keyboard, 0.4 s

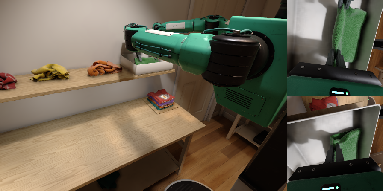R 112 305 1121, -1 98 -20, 51 -17 -84, 7. L -8 309 1049, 34 94 2, 50 -16 -85, 9. Base. Camera 757, 3 51 86, 100 -7 0

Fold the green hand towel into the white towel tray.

R> a15 w25 i7 j4 x3 L> a15 w26 i6 j4 x4
